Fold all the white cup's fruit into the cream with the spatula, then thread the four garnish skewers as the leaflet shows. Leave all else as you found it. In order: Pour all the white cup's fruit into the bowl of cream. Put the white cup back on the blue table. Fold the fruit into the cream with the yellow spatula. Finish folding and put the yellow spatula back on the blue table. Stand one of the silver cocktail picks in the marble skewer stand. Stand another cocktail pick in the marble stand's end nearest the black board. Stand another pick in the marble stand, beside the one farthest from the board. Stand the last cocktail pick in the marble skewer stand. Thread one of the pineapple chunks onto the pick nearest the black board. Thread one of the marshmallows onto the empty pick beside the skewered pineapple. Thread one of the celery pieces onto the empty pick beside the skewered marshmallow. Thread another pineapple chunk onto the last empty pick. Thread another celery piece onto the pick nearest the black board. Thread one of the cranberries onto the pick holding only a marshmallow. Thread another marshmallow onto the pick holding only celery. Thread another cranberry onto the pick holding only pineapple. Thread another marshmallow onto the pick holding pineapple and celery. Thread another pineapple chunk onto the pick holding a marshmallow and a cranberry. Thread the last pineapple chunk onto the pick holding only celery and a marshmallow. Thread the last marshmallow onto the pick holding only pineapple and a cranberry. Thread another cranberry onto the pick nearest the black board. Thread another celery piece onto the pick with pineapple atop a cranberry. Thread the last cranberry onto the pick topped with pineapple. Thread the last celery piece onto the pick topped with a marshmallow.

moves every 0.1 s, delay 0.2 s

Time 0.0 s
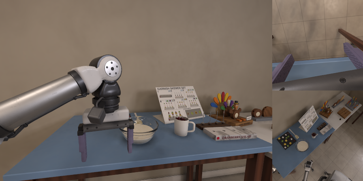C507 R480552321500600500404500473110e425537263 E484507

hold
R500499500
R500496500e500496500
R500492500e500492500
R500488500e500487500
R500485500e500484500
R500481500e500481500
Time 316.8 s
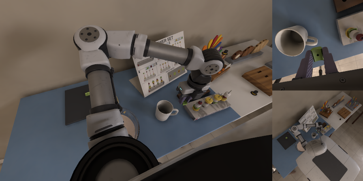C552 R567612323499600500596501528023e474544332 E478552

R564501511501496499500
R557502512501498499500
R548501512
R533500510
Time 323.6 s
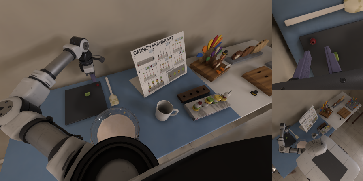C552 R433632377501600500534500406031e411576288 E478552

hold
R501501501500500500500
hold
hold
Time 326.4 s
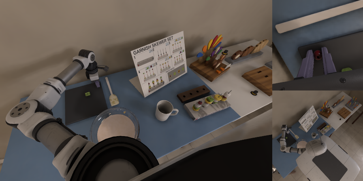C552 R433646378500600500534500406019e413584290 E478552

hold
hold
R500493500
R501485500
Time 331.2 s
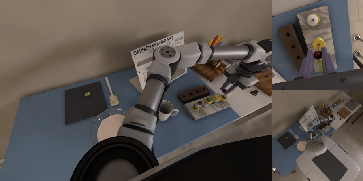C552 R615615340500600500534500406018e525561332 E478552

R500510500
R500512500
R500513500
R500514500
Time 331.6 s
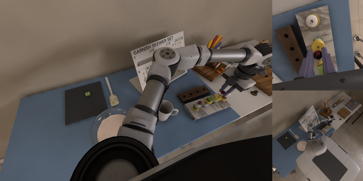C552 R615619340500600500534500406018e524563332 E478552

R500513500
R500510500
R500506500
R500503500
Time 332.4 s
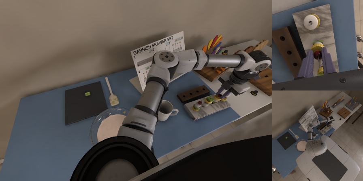C552 R615625340500600500534500406018e524566333 E478552

hold
hold
hold
hold
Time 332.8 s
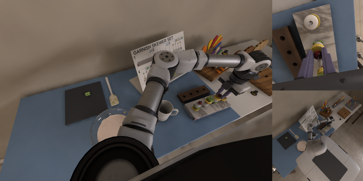C552 R615625340500600500534500406031e524566333 E478552

R500499500
R500494500
R499486500500501500507
R496477499
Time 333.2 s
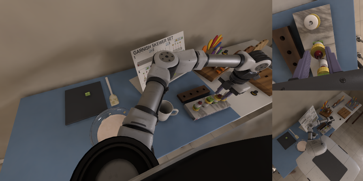C552 R615624340500600500534500406032e524565333 E478552

R490472499500502500500
R476479499500505500500
R460489499500507500500
R447497498500510500500
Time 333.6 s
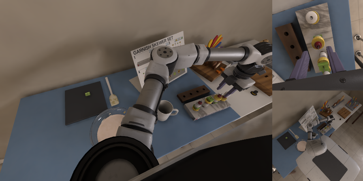C552 R608614339500600500529500404039e519560334 E478552

R438499498500512501500
R433500497499513501500
R432500497499513501500e433503501
R432501497499513501500e433505496
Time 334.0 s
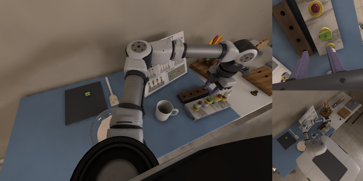C552 R585613338500600501515501401039e494559338 E478552

R433501497499513501500e434505491
R433501497499513500500e435507486
R433501498499513500500
R432502499499513501500
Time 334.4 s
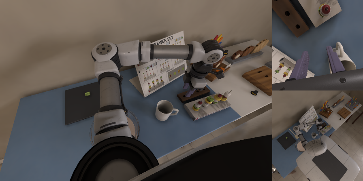C552 R557613337501600500495501400039e466561334 E478552

R432503500499513501500
R432505502499513501500
R433506504500513501500
R433507505500514500500e448517455
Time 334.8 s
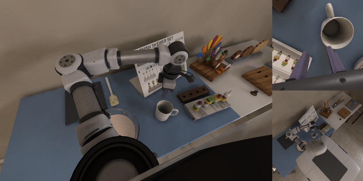C552 R528614337500600500477500403039e439565321 E478552

R433508507499514500500
R434510508499513501500
R435511510500512501500
R435512512500513501500
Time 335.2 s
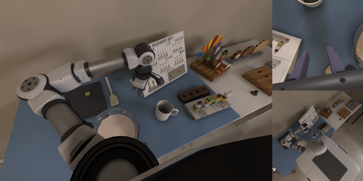C552 R500617340501600500458500409039e419571300 E478552

R435512513500513501500
R436513513500513500500
R436514513500513500500e486512464
R436514514500513501500e490512470
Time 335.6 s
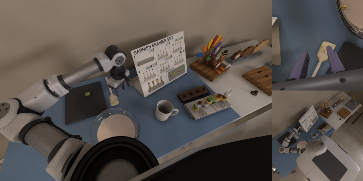C552 R469623346501600500439501420039e409576281 E478552

R436513514500513501500
R436513514500513501500
R438514514500513501500
R444512513500512501500
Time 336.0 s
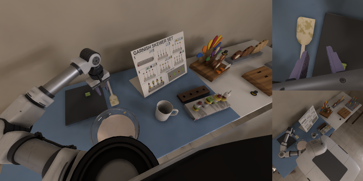C552 R445629351500600500427500432039e405580270 E478552

R453510511500510500500
R467506508500506500500
R480504505501504501500
R491502503501502501500
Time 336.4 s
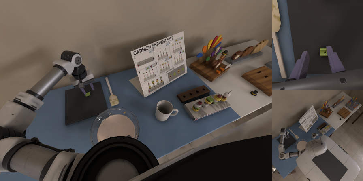C552 R424633355501600500418500443039e405581267 E478552

R497500501
hold
hold
R500501501500502500500
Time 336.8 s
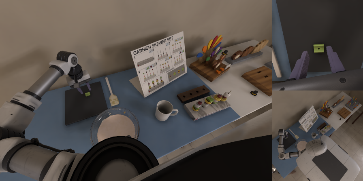C552 R422634356500600501417500444039e404581267 E478552

R499502502500504500500
R498504503499507500500
R497506504499509500500
R497510504500509500500
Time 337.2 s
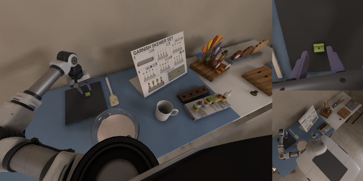C552 R422635357500600500414500449039e405581268 E478552

R497514503500507500500
R498518501500504500500e501512500
R500521500
R501519500
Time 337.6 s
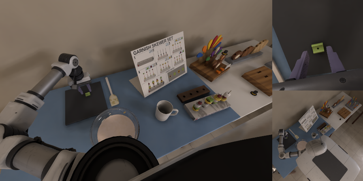C552 R421640358500600500409500458039e405583269 E478552

R500513500
R500507500
hold
hold
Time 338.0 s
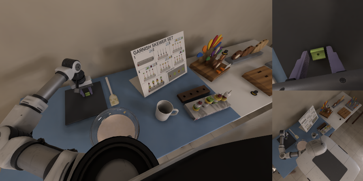C552 R421646358500600500409500458039e405586268 E478552

R500500500500500500497
hold
hold
R500500500500500500497
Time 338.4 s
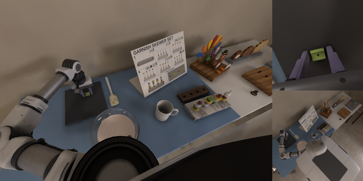C552 R421646358500600500409500458036e405586268 E478552

hold
R500500500500500500497
hold
R500500500500500500497
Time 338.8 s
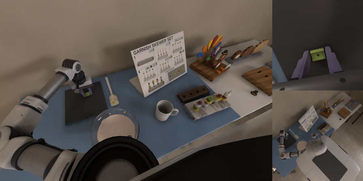C552 R421646358500600500409500458030e405586268 E478552

hold
R500500500500500500497
hold
hold
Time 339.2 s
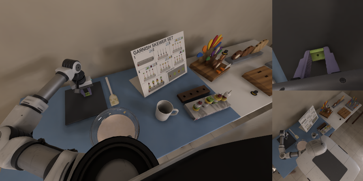C552 R421646358500600500409500458028e405586268 E478552

hold
hold
R500494500
R501486500
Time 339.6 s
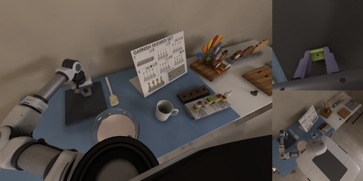C552 R421646358500600500409500458028e405586268 E478552

R502474500
R506466499500498500500
R519468498500494500500
R533477496500490500500
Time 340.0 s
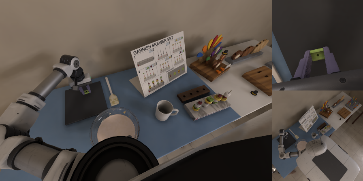C552 R423634358500600500410500456028e405581269 E478552

R548484494500487500500e502496509
R558488492500484500500e503498512
R562489491500482500500e505500517
R563489491500481500500e508497524
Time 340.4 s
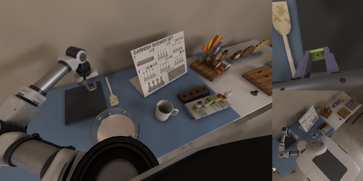C552 R444627355499600500421500439028e406578272 E478552

R563489491500481500500
R563489492500482499500
R563489492500482499500
R564489491500481499500
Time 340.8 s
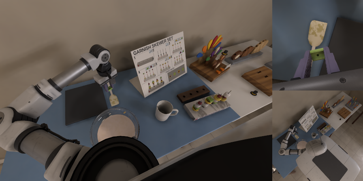C552 R468624351499600500438500422028e409577283 E478552

R564489491500481500500
R563488492500481500500
R563489492500482499500
R563489491500482499500
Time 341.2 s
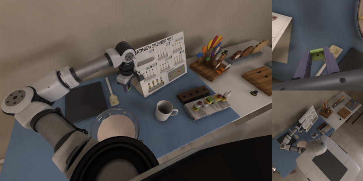C552 R495619348499600500461500408028e419572300 E478552

R563489489500481500500
R563490487501481500500
R562492483501481499500
R560494478501481499500e548491531
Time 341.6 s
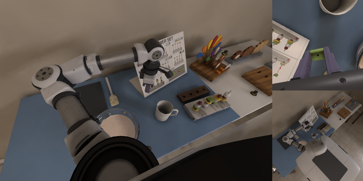C552 R525614342499600500491500400028e435565318 E478552

R558497473500481499500
R557498470500482499500
R558499472500483500500
R560500477500485500500
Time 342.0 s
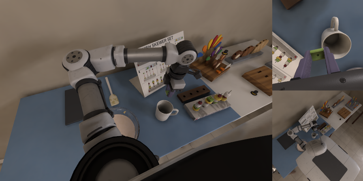C552 R547612332500600500515500401028e456560330 E478552

R562501489500488499500
R563501500500492499500
R563501510500496499500
R562501518
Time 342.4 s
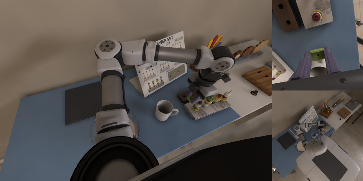C552 R573612326499600500532500405028e483557337 E478552

R561501522
R560501524501500500500
R560501524
R559501524
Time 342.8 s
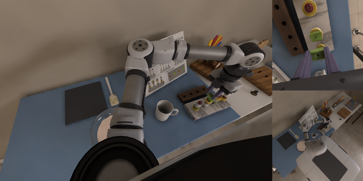C552 R602613336499600500534500406028e509558336 E478552

R553501521
R543501518
R529500513501500499500
R518500509
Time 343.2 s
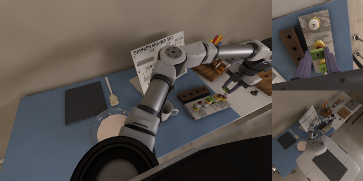C552 R622613342499600499534500406028e533560328 E478552

R508501506
hold
R499500502
hold
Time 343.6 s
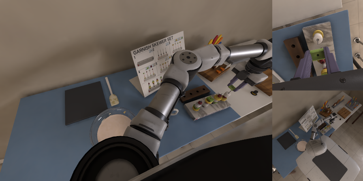C552 R627613345500600500534500406028e539560325 E478552

hold
hold
R505501500
R509501500
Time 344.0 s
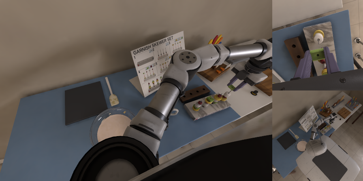C552 R627613345500600500534500406028e538560325 E478552

R509502500
R506503501
R504504500
R501506500500500499500
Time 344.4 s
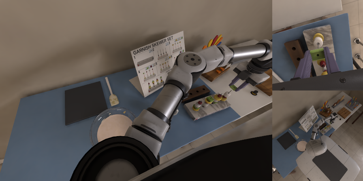C552 R630614345500600500534500406028e542561323 E478552

R500508500
R500510501
R500513500
R500516500
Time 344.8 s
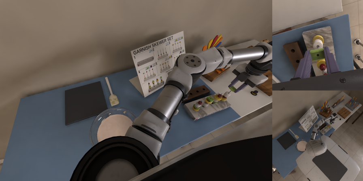C552 R630618345500600500534500406028e542563323 E478552

R500514500
R500510500
hold
hold
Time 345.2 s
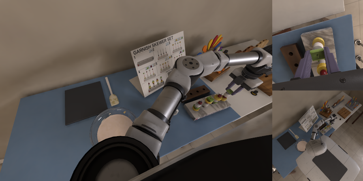C552 R630623345500600500534500406028e542566324 E478552

hold
R500500500500500500513
hold
hold
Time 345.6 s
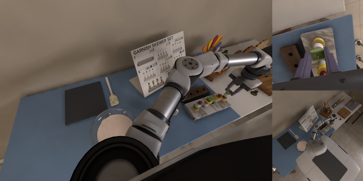C552 R630623345500600500534500406028e542566324 E478552

hold
hold
hold
R500497500
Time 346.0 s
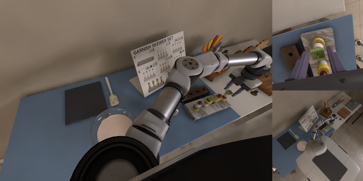C552 R630623345500600500534500406041e542566324 E478552

R500493500
R499484499
R498473498
R490464493
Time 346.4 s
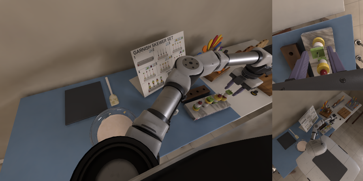C552 R630620345500600500534500406041e542564324 E478552

R480461486
R472460481
R468460478
R469464479499500501500e471483509
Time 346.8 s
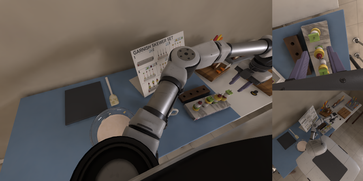C552 R621602338501600501534500406041e533555327 E478552

R474470482
R480478487
R487485491
R493492495
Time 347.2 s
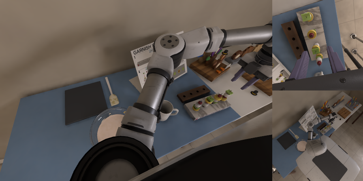C552 R612591332500600500534500406041e522548330 E478552

hold
hold
R500500500
hold
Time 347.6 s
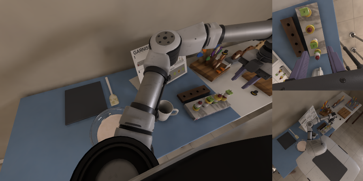C552 R610588331500600500534500406041e521547330 E478552

hold
hold
hold
hold
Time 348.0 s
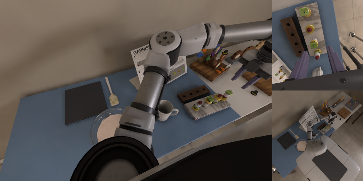C552 R610588331500600500534500406041e521547330 E478552

hold
hold
hold
hold
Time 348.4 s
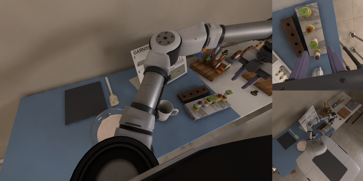C552 R610588331500600500534500406041e521547330 E478552

hold
hold
hold
hold
